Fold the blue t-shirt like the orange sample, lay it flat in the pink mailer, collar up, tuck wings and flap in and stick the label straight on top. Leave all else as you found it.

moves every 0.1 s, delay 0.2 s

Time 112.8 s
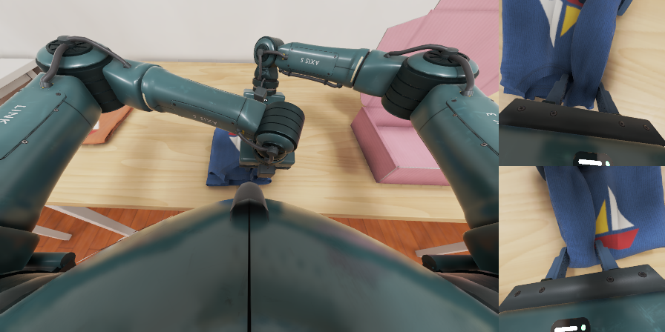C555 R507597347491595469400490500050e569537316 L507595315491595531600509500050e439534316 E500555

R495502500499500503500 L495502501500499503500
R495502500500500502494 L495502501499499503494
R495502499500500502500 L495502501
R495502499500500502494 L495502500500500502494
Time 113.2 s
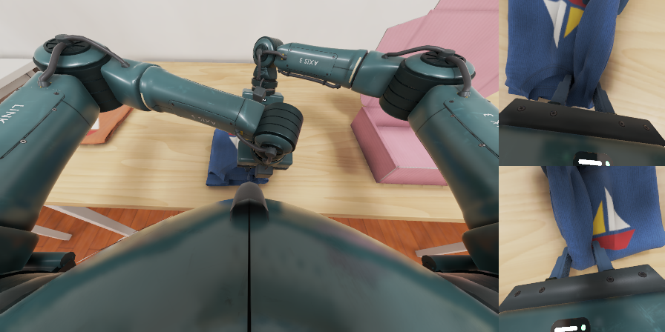C555 R506597347489594469401488501039e569538316 L505595315489594532599512500040e439534316 E500555

R496502500500500503500 L494502500500500503500
R496502500500500503494 L495502500500500504494
R495502500500500503500 L495502501500500504500
R496502500500499503494 L495502501500500503493
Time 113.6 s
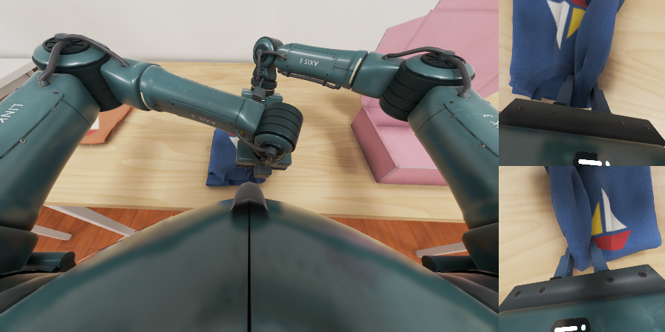C555 R504597347486594469401485500030e569538316 L504595314487594531599514500030e439533316 E500555

R496502500500500503500 L494502501500499503500
R497501500500500502493 L495501500499499503494
R496501500500500502500 L496501500499500503500
L497501500
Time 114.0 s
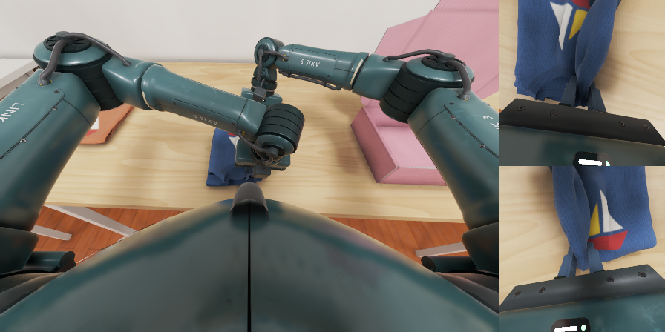C555 R503597347482593469402481500021e570539316 L503595315483593532598518500020e440533316 E500555

R499501500500500501500 L498501500500500501500
R500501500500500500494 L499501500500500501493
R500501500500500500500
hold
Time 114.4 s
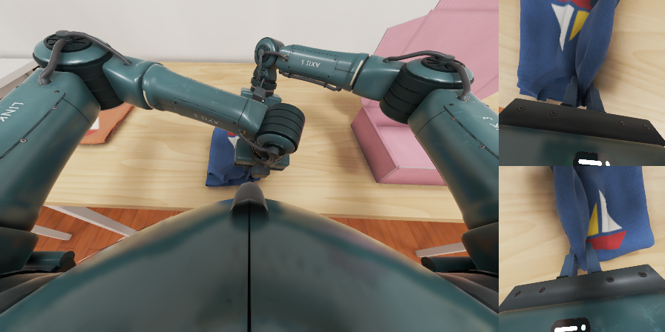C555 R502597347480593469402479500016e570540315 L502595315481593531598520500016e440533316 E500555

R500502501500500500493
hold
R500502500
hold
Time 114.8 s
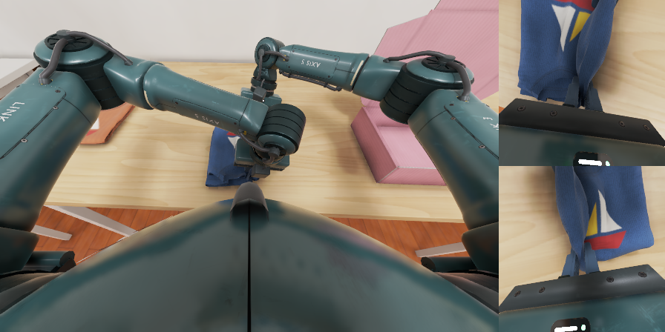C555 R502597347480593469402479500011e570540315 L502595315480593531598521500012e440533316 E500555

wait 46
L500501500500500500494
L500501500500500500494
L500501499499500500494
L500502499499500500495
L500502500500500500495
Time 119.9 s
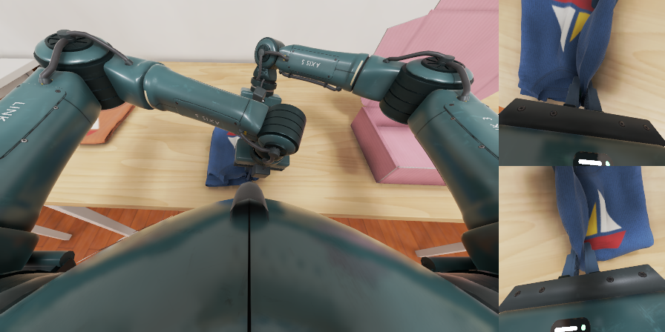C555 R502597347480593469402479500011e570540315 L502595315480593532598521500010e441532316 E500555

L500501500500500500495
hold
L500502499
hold
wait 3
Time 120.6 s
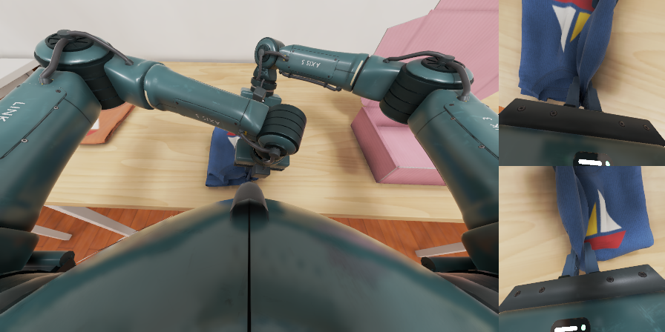C555 R502597347480593469402479500011e570540315 L502595315480593532598521500010e441532316 E500555

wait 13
R500499500 L500499500
R500496500 L499496500
R499492500 L499492499
R499489500 L499489499
R499487500 L499487500
R499487500 L498487500
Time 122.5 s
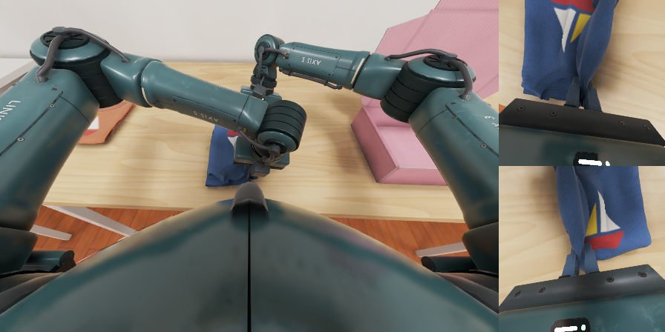C555 R501595347480593469402479500011e570539315 L501593314480593531598521500010e440531316 E500555

R498487500 L498487500e497488499
R498487500 L499488500e499483498
R499488500 L499488500e498483498
R499489500 L499488500e498486498
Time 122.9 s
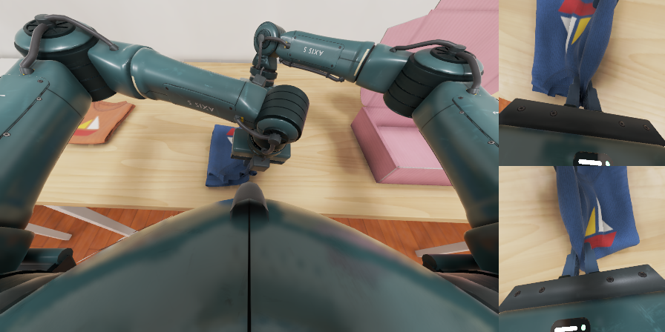C555 R501590347480593469402479500011e570536315 L501588314480593531598521500010e439528316 E500555

R499490500 L499490500e499489498
R499493500 L500493500
L500496500
hold
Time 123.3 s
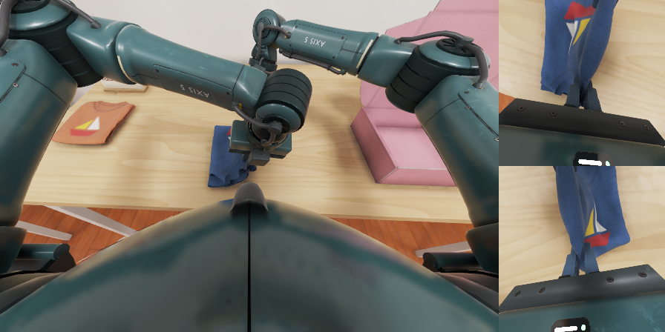C555 R500585347480593469402479500011e569534316 L500583314480593531598521500010e439522315 E500555

hold
R500500500
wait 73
R500497500 L500498500
R499495500 L499495500
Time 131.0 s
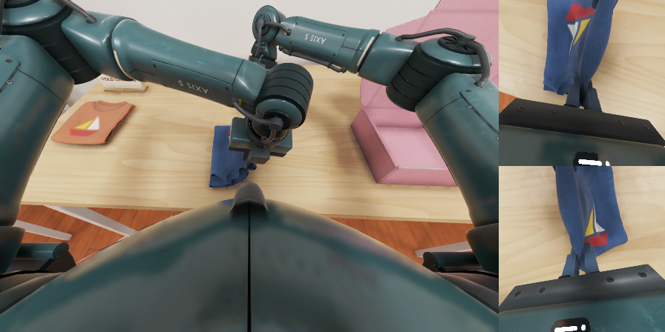C555 R500584347480593469402479500011e569533316 L500582314480593531598521500010e439521315 E500555

R499492501 L499492500
R499490501 L499490500
R499487500 L498487500500501499500e496486496
R499485499500501500500 L498485500e495479494
